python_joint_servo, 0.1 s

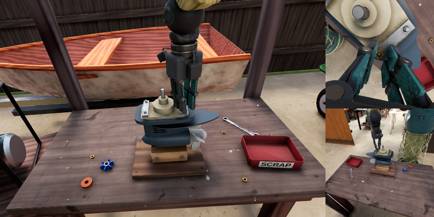R joints 135 36 23 113 -63 -47 2, 681 -284 266, 0 0 -100, 68 -74 0, 18. Torso joints 703. Base. Camera 236 -331 553, 80 20 -56, 20 -98 -7
arm.servo_j([2.356, 0.629, 0.395, 1.972, -1.099, -0.823, 0.034])
arm.gripper.move(0.018)
torso.move(0.703)
base.move(0.000, 0.000, 0.000)

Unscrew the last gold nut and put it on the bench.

arm.servo_j([2.388, 0.556, 0.320, 1.973, -1.012, -0.749, 0.465])
